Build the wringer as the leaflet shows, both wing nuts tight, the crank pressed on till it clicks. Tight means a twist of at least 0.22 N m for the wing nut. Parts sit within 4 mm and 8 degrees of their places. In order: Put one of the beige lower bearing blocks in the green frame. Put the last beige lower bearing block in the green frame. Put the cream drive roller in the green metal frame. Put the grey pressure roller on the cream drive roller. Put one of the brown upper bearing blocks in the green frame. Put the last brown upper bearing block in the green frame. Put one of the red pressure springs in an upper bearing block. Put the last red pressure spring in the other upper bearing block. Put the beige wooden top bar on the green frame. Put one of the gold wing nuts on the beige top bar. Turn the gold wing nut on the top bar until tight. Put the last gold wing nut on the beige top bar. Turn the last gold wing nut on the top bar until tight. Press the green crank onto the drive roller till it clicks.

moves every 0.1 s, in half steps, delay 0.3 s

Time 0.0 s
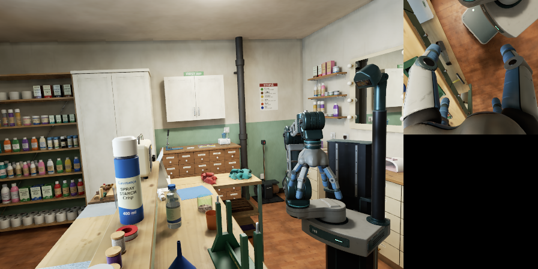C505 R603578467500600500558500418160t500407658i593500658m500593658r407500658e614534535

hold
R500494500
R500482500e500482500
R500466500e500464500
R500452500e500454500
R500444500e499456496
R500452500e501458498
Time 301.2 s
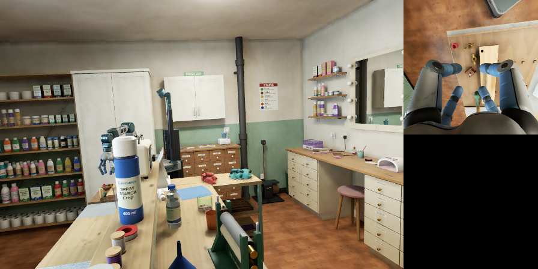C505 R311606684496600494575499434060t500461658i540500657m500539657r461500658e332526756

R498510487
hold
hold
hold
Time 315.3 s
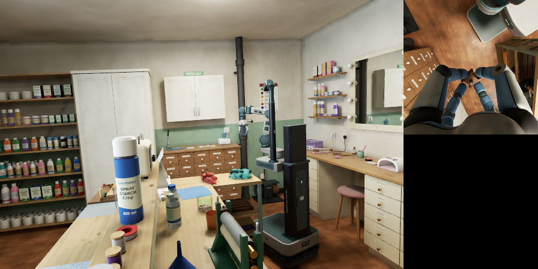C505 R610566866500600500420500441026t500478657i527500657m500524660r473500658e670514838

B425505437
B425505437
B426505437
B427505439
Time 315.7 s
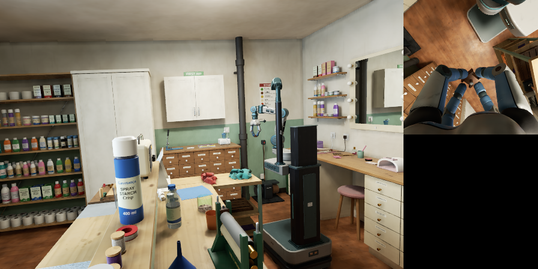C505 R638566848500600500409500458026t500478657i527500657m500524660r473500658e692514809

B428504440
B429504442
B430504442
B432504443
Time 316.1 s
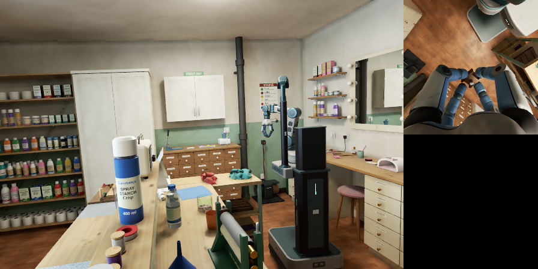C505 R663567826500600500403500476026t500478657i527500657m500524660r473500658e708514776

B435504445
B437504448
B439503451
B441503454
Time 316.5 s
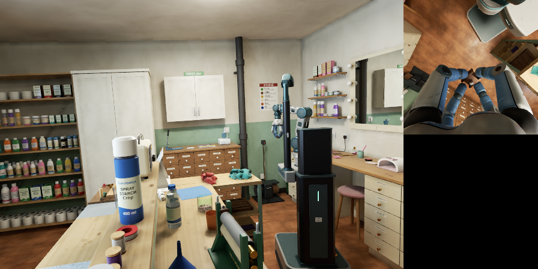C505 R681566800500600500400500494026t500478657i527500657m500524660r473500658e716514743

B444503455
B448502457
B451502462
B454502464
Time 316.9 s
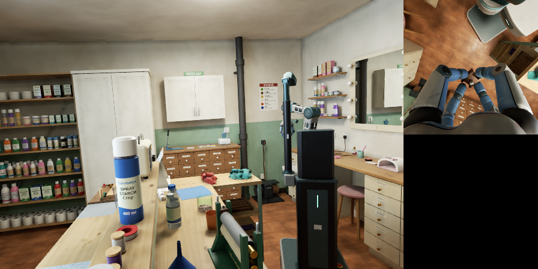C505 R692566776500600500401500510026t500478657i527500657m500524660r473500658e718514713

B458501466
B462501470
R499500502 B465501473
B469501476
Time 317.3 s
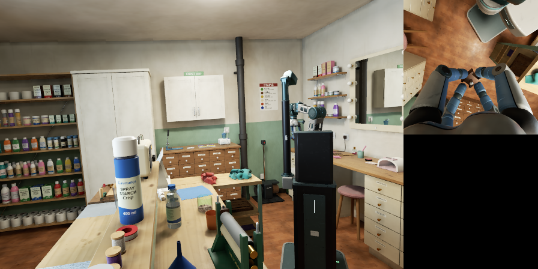C505 R699566755500600500403500523026t500478657i527500657m500524660r473500658e716514689

B473500480
B478500484
R497500501 B482500486
R499500502 B486500488
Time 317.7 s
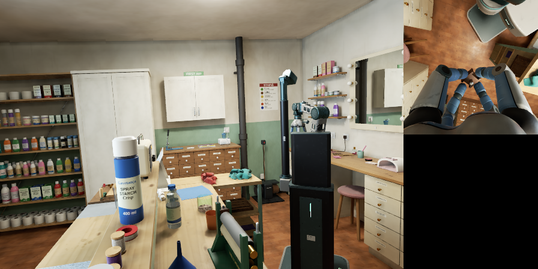C505 R702566740500600500405500531026t500478657i527500657m500524660r473500658e713514672

B490500491
B495500494
hold
hold
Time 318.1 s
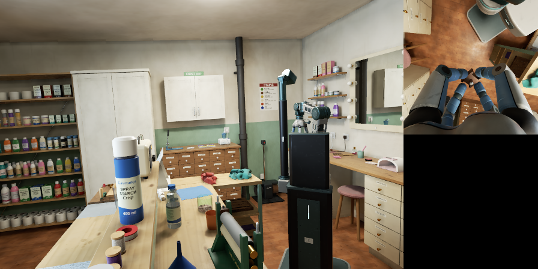C505 R702566733500600500406500535026t500478657i527500657m500524660r473500658e710514663

hold
hold
hold
hold
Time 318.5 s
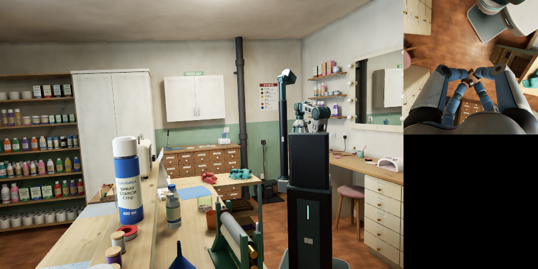C505 R702566733500600500406500535026t500478657i527500657m500524660r473500658e710514662

hold
hold
B497500503
B491500510
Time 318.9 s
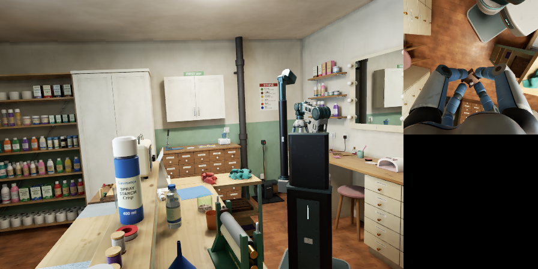C505 R702566733500600500407500536026t500478657i527500657m500524660r473500658e710514662

B485500519
B478499528
R498500499 B471499535
B465499541
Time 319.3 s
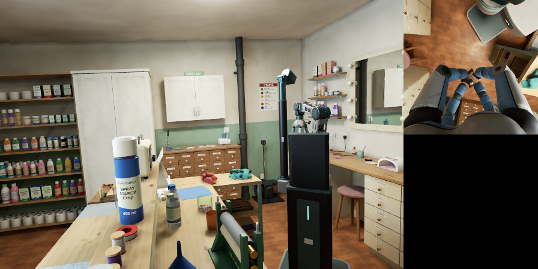C505 R700566731500600500406500534026t500478657i527500657m500524660r473500658e709514661

B460498547
B454497554
R498498499 B449497559
B444496562
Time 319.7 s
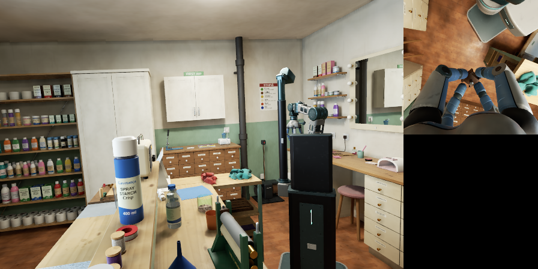C505 R683566721500600500403500525026t500478657i527500657m500524660r473500658e700514653

B440496567
R499500497 B436495571
B433495574
B431494576
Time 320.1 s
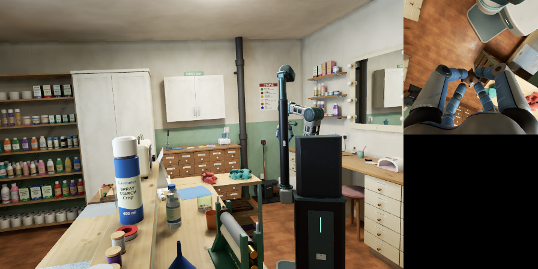C505 R655566700500600500400500507026t500478657i527500657m500524660r473500658e686514637

B430494576
B428494577
B427494577
B427494578
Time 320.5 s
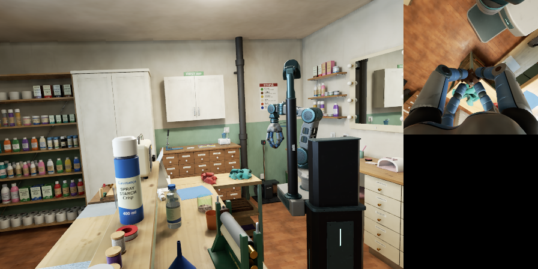C505 R627566666500600500401500483026t500478657i527500657m500524660r473500658e671514613

B428494577
B430494575
B432495573
B434495570
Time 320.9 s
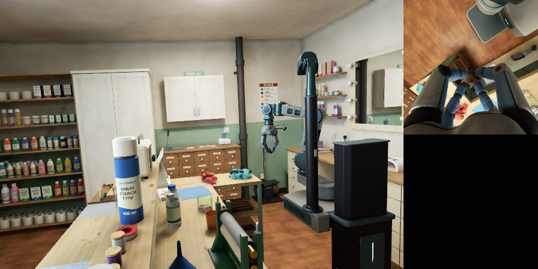C505 R607566624500600500408500460026t500478657i527500657m500524660r473500658e663514583

B437495568
B441495565
B445496558
B450497552
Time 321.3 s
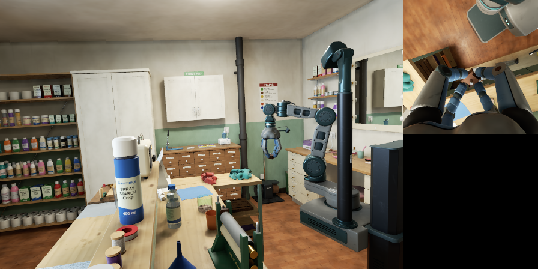C505 R598566581500600500420500440026t500478657i527500657m500524660r473500658e661514554

R501500503 B455497547
B461497542
B466498534
B472498525
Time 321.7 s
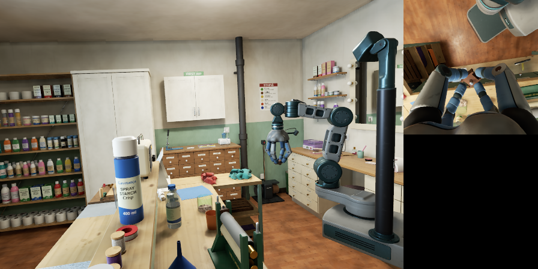C505 R597566546500600500432500427026t500478657i527500657m500524660r473500658e665514530

B479499518
R499500502 B486499511
B492499505
R501500504
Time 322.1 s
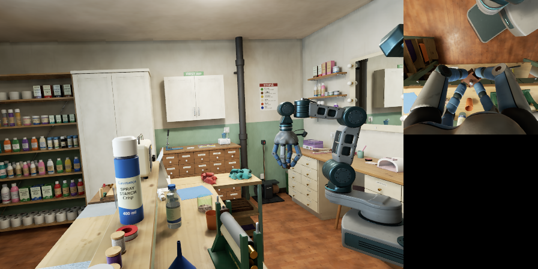C505 R600566525500600500441500420026t500478657i527500657m500524660r473500658e670514515

R499500502
hold
hold
hold
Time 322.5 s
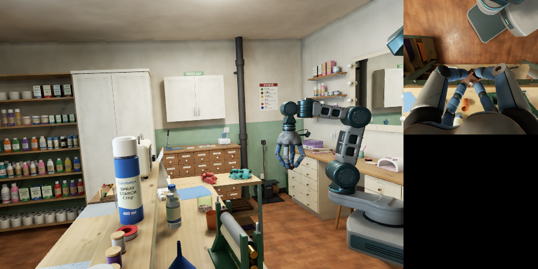C505 R602566523500600500441500419026t500478657i527500657m500524660r473500658e672514512

hold
hold
hold
hold
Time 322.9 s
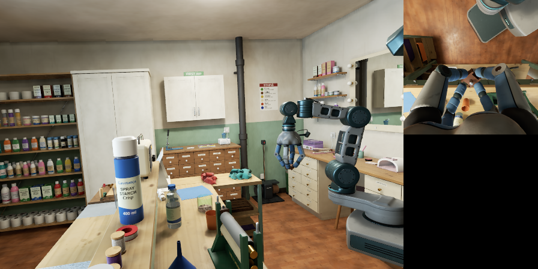C505 R602566522500600500442500419026t500478657i527500657m500524660r473500658e672514512

hold
B502500503
B507500513
B515500529
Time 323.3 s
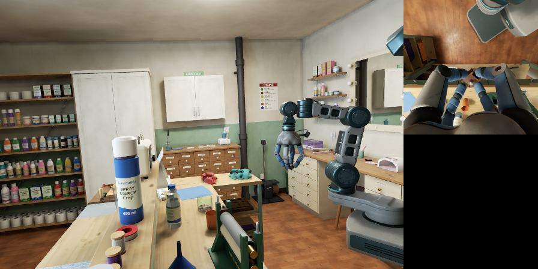C505 R601566522500600500442500419026t500478657i527500657m500524660r473500658e672514512

B523501547
R496500499 B529502564
B534503575
R499500497 B537504581
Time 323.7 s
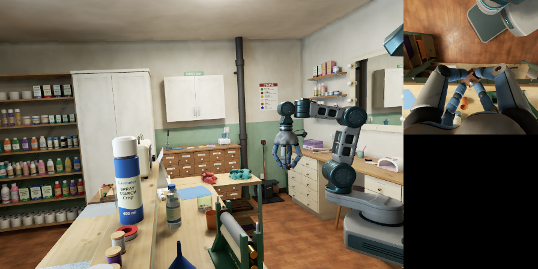C505 R597566522500600500445500417026t500478657i527500657m500524660r473500658e668514514

B539504581
B538504578
B535504571
B530504561
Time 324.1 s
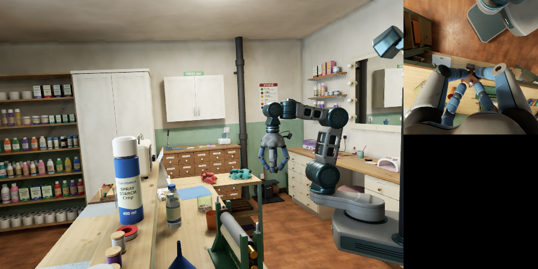C505 R577566510500600500463500407026t500478657i527500657m500524660r473500658e650514517

B524503546
B517502529
B508502513
R503500503
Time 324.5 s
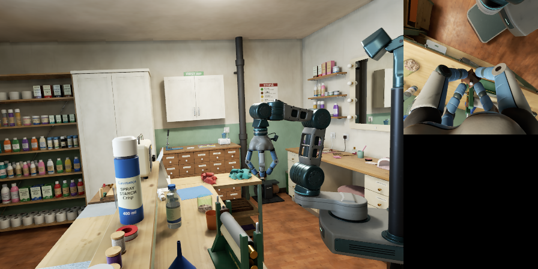C505 R561566496500600500482500402026t500478657i527500657m500524660r473500658e631514517

hold
hold
hold
hold
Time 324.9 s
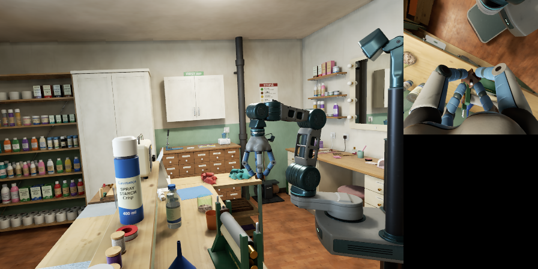C505 R558566493500600500485500401026t500478657i527500657m500524660r473500658e625514516

R500498500
hold
hold
hold
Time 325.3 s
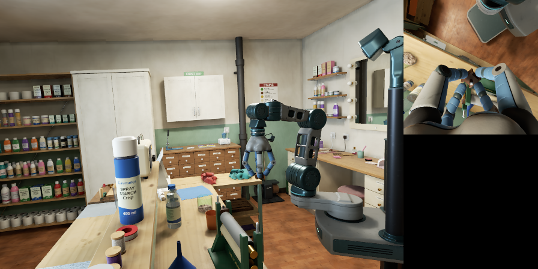C505 R558566493500600500485500401026t500478657i527500657m500524660r473500658e625514516

R492500491 B500500500
R481500481500498500500
R464502463500494500500
R451502446500492500500
R440502427500492500500
R433502416499492502500
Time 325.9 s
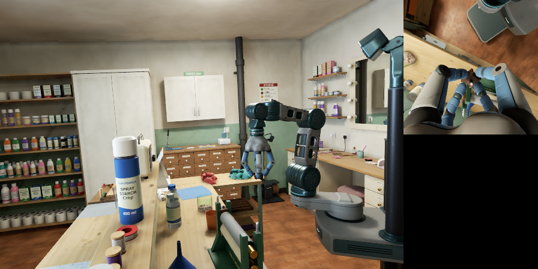C505 R556566492500600500486500401026t500478657i527500657m500524660r473500658e623514515

R436504409499490502500
R441504404499490502500
R451504399497490501500
R463502397497488501500
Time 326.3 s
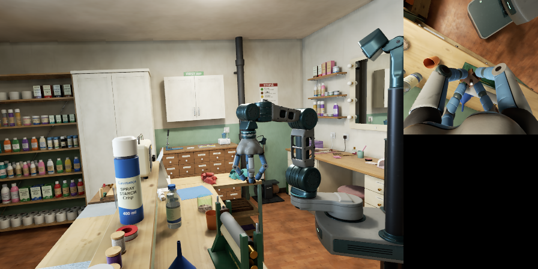C505 R544567478500600500491500400026t500478657i527500657m500524660r473500658e609513506

R474502394496486501500
R483504393496486501500
R488506391494486500500
R493504390494484500500
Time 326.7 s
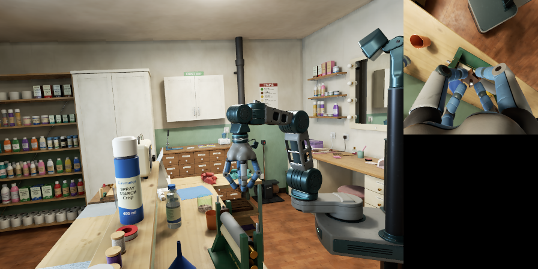C505 R534567457501600500499500400026t500478657i527500657m500524660r473500658e595515492

R495506389496484501500
R496508391496484501500
R501512403494486500500
R503516421494488500500
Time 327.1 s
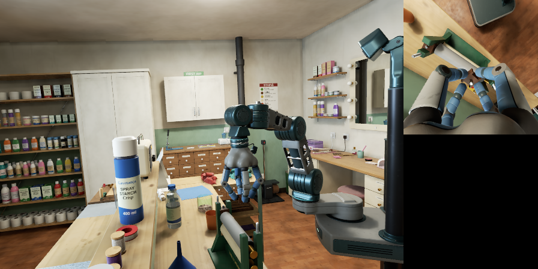C505 R531568434502600496510496401026t500478657i527500657m500524660r473500658e586520476

R503516446496490501500
R503512467
R500506487499498502500
hold
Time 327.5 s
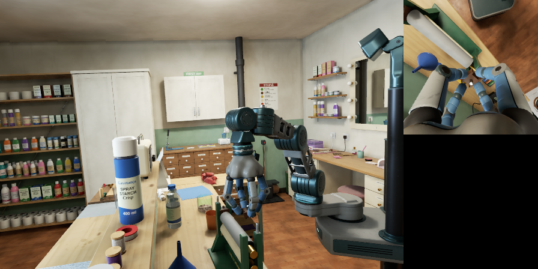C505 R531571413503600493520493402026t500478657i527500657m500524660r473500658e581527461

R500500500
R500500500
Rt500500501i503500499m500493497r497500499
Rt500499501
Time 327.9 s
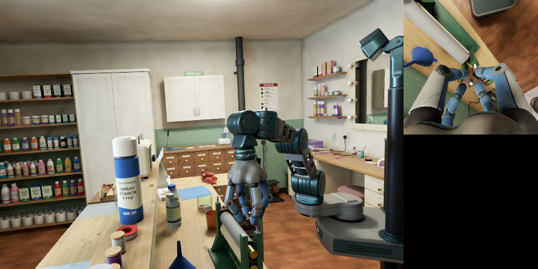C505 R531573409502600493523492403026t500478657i527500657m500524660r473500658e580529458

hold
Rt500502499i504500500m500493497r497500500
Rt500504498i504500500r496500500
Rt500506497i504500500r496500500
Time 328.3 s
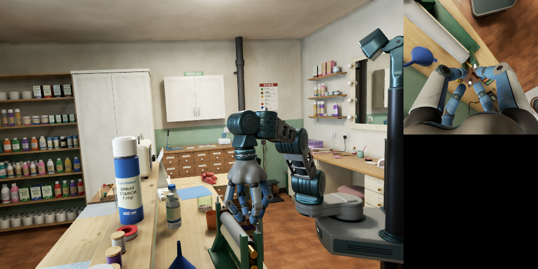C505 R531573409502600493523492403026t500476659i529500657m500521658r470500657e580529458

Rt500507496i505500500r496500500
hold
hold
hold
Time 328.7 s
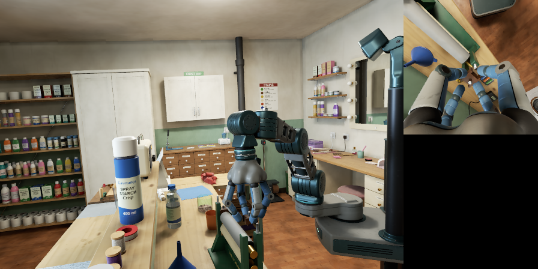C505 R531573409502600493523492403025t500477658i533500657m500521658r466500657e580529458

hold
R500502500
R500508500
R500516500
R500522500
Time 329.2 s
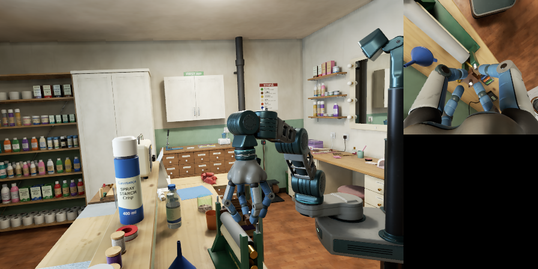C505 R531573409502600493523492403025t500478656i537500657m500522659r464500657e580529458

R500524500
R500526500
R500524500
R502524501
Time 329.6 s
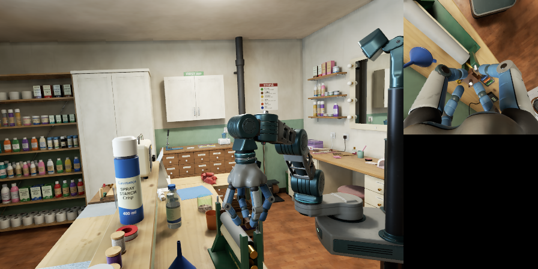C505 R531576409502600493523492403025t500478656i537500657m500522659r464500657e580530458

R500524500
R500528500
R500532500
R500532500
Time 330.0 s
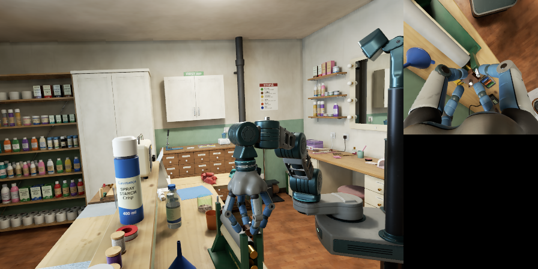C505 R531581408502600493523492403025t500478656i537500657m500522659r464500657e579534458

R500530500t500500502i506500501m500495499r495500501
R500526500i506500501r495500500
R502518501i507500501m500494498
R500508500t500503500m500493497r496500500
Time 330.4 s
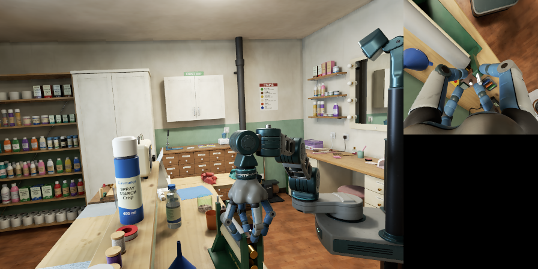C505 R531587409502600493523492403025t500478656i538500657m500522659r462500657e578539458

R500506500t500503499i504500500r495500500
Rr495500500
hold
hold
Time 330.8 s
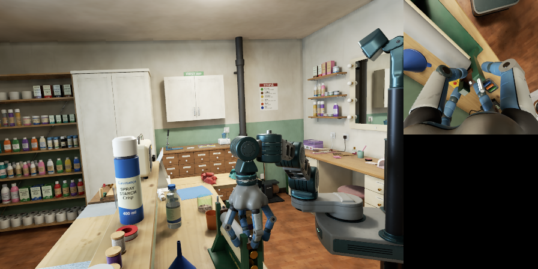C505 R531590409502600493523492403026t500477659i545500658m500522659r457500657e578542458

Rt500496499m500503500
hold
hold
Rt500496499m500503500
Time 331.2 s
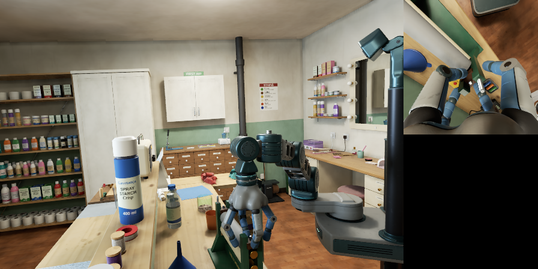C505 R531591409502600493523493403025t500477658i547500658m500522659r453500657e578541458

Rm500503500
Rt500494500m500503500
Rt500490503
Rt500489503
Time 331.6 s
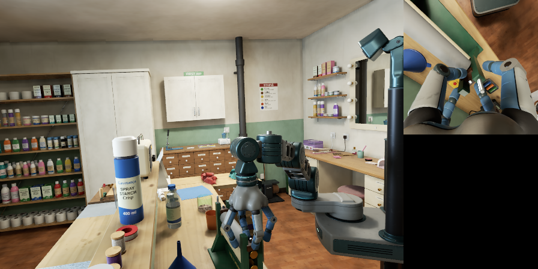C505 R531591408502600493523493403030t500475656i548500658m500525659r453500657e578542458

Rt500489503
Rt500490503
Rt500493502
Rt500496502
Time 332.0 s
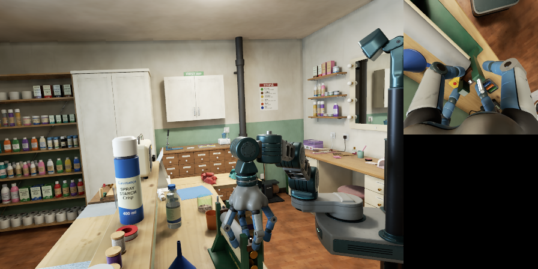C505 R531591408502600493523492403039t500469657i548500658m500528659r453500657e578542458

Rt500498502
Rt500491500i495500500m500515499r505500500
R497502501t500486499i498500499m500518498r502500500
R497494501t500484499
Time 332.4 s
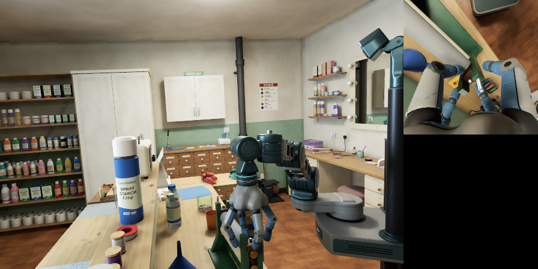C505 R531591408502600493523493403043t500466658i548500658m500528659r453500657e578541458

R499476502498500499500t500487500
R501458503t500497500m500503500
R501442509t500503500
R497434520t500505500
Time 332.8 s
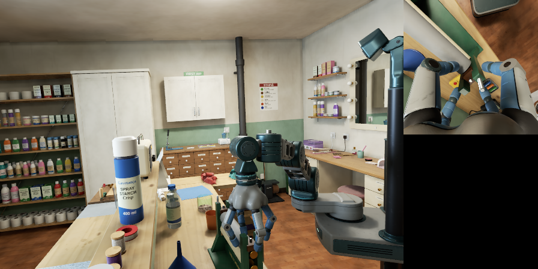C505 R531590409502600493523493403073t500452657i545500657m500544657r455500657e578541458

R496440543500502500500
R497452566
R499466590500502500500
R502480606503504499500e521466575
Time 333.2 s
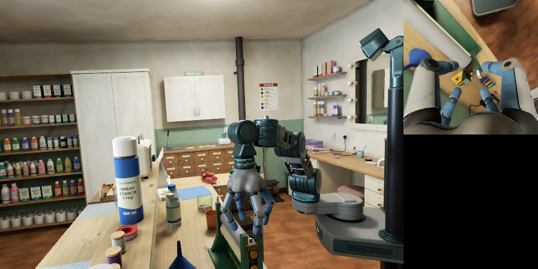C505 R531578412502600492523492403074t500453657i545500657m500546658r455500657e580533460

R507488612503504499500
R509490611504504499500
R511490613
R513490612504504501500
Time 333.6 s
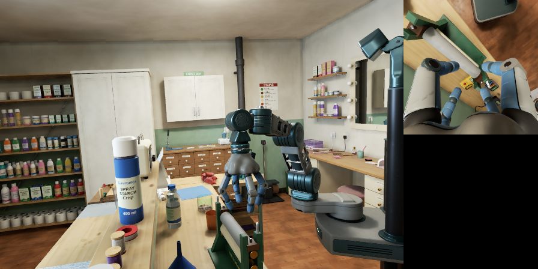C505 R531571431502600493521493402073t500454657i545500657m500546658r455500657e583525474

R523492607504504501500
R533494604504502499500
R544494601504502499500
R554496598504502499500
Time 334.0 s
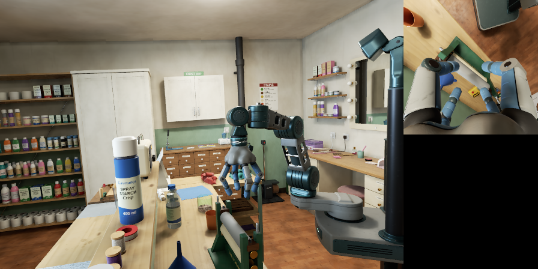C505 R533569454501600495518495402073t500454657i545500657m500546658r455500657e590520491

R564496593504502499500
R567496590504502499500
R564496578504502499500e587490561
R557498563
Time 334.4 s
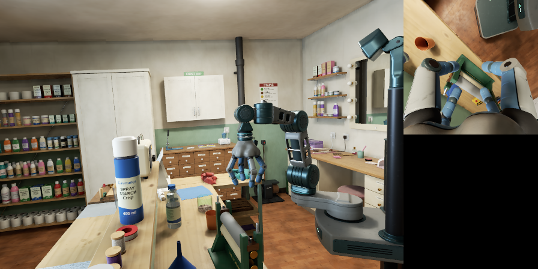C505 R543568476500600497517497402073t500454657i545500657m500546658r455500657e602515507

R543498542503502499500
R527496528
R512498515
hold
